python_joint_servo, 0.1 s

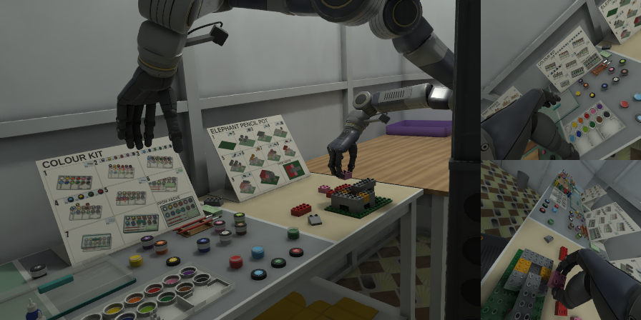R joints -37 -41 56 108 70 -76 -83, 246 -286 107, 0 0 -100, 50 86 0, 26, tips 15 27 124, 23 68 125, 6 68 125, -10 43 56, -22 42 51. L joints -2 102 102 113 -68 -98 -129, 363 399 330, 0 0 -100, -95 30 0, 96, tips 15 12 123, 21 -106 124, 4 -106 125, -13 -107 122, -28 -104 102. Torso joints 732. Base. Camera -95 856 422, 53 -82 -21, -85 -52 -9
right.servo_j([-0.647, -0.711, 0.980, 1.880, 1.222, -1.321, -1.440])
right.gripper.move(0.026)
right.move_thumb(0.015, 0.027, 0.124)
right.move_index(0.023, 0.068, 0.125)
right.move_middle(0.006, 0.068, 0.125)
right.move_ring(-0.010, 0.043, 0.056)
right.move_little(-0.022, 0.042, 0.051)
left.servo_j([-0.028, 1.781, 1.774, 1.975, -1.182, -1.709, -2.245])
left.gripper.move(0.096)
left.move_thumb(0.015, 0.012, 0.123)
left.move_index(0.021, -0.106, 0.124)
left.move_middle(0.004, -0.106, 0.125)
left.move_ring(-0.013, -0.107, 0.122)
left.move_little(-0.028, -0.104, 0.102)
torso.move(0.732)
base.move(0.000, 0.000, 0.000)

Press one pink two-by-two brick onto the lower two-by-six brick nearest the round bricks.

right.servo_j([-0.752, -0.722, 1.038, 1.818, 1.270, -1.404, -1.582])
right.gripper.move(0.011)
right.move_thumb(0.018, 0.053, 0.115)
right.move_index(0.022, 0.055, 0.121)
right.move_middle(0.006, 0.056, 0.121)
